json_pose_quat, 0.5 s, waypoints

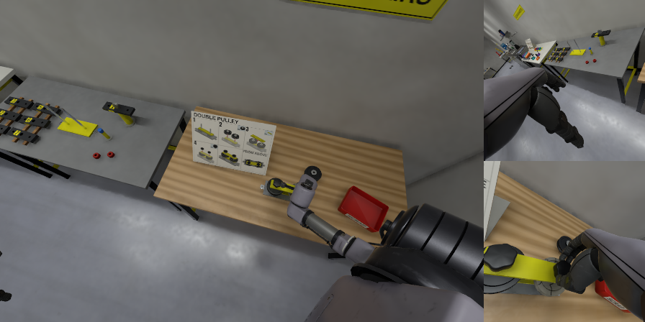R 238 -452 969, -1 0 -100, 20 -98 0, 30, tips 12 25 123, 22 68 125, 5 72 125, -12 41 57, -27 39 52. L 591 426 1312, 0 0 -100, -100 0 0, 96, tips 15 12 123, 26 -105 124, 5 -106 125, -16 -106 122, -40 -102 103. Base. Camera 205 -42 1882, 32 -30 -90, -69 -73 0
{"right": {"position": [0.238, -0.452, 0.969], "rotation": [0.001, -0.995, -0.100, 0.005], "gripper": 0.030, "thumb": [0.012, 0.025, 0.123], "index": [0.022, 0.068, 0.125], "middle": [0.005, 0.072, 0.125], "ring": [-0.012, 0.041, 0.057], "little": [-0.027, 0.039, 0.052]}, "left": {"position": [0.591, 0.426, 1.312], "rotation": [0.001, 0.707, -0.707, -0.001], "gripper": 0.096, "thumb": [0.015, 0.012, 0.123], "index": [0.026, -0.105, 0.124], "middle": [0.005, -0.106, 0.125], "ring": [-0.016, -0.106, 0.122], "little": [-0.040, -0.102, 0.103]}, "base": [0.000, 0.000, 0.000]}

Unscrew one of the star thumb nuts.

{"right": {"position": [0.241, -0.454, 0.970], "rotation": [0.000, -0.824, -0.567, 0.000], "gripper": 0.015, "thumb": [0.019, 0.061, 0.108], "index": [0.021, 0.053, 0.120], "middle": [0.005, 0.055, 0.119], "ring": [-0.012, 0.044, 0.055], "little": [-0.028, 0.040, 0.051]}, "left": {"position": [0.592, 0.425, 1.312], "rotation": [0.000, 0.707, -0.707, 0.000]}}
